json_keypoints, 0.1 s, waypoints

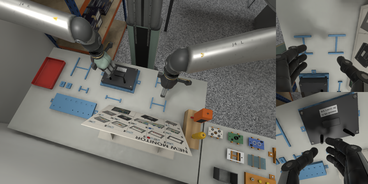R 325 -98 155, -1 0 -100, 19 98 0, 18, tips 0 -18 144, 23 16 146, 0 17 147, -23 17 147. L 330 225 129, -1 0 -100, 99 -11 -1, 69, tips 0 44 145, 23 -43 147, 0 -43 147, -23 -43 147. Base. Camera 621 170 789, -33 -11 -94, -26 96 -2
{"right": {"points": [325.6, -98.4, 275.2, 321.0, -116.5, 155.2, 328.1, -79.5, 155.3], "thumb": [0.0, -18.3, 144.4], "index": [23.0, 16.5, 146.4], "middle": [0.0, 17.0, 146.7], "ring": [-23.0, 16.5, 146.8]}, "left": {"points": [330.6, 224.7, 249.4, 373.9, 220.5, 129.1, 285.5, 230.0, 129.8], "thumb": [0.0, 44.0, 145.1], "index": [23.0, -42.5, 146.9], "middle": [0.0, -42.5, 146.9], "ring": [-23.0, -42.5, 146.9]}, "base": [0.0, 0.0, 0.000]}

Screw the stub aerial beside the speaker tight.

{"right": {"points": [325.0, -98.2, 260.1, 328.5, -116.0, 140.0, 320.6, -79.3, 140.2], "thumb": [0.0, -18.9, 144.4], "index": [23.0, 16.0, 146.5], "middle": [0.0, 17.0, 146.5], "ring": [-23.0, 16.0, 146.1]}, "left": {"points": [330.4, 225.6, 249.5, 374.2, 221.1, 129.3, 285.6, 230.5, 129.7], "thumb": [0.0, 44.5, 145.1]}, "base": [-0.1, 0.2, 0.000]}
